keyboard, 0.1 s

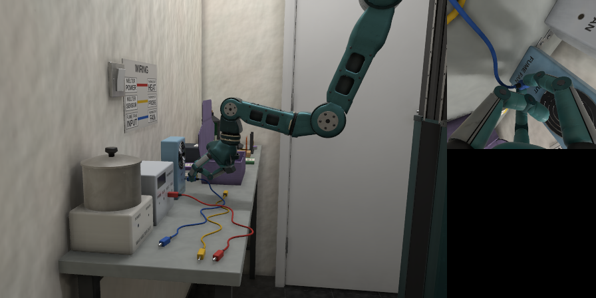R -84 276 1094, -71 70 9, -70 -71 9, 21, tips 0 29 104, 10 6 148, -13 8 149. Base. Camera 1130, 0 17 99, 100 -1 0

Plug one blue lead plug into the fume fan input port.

> a2 x15
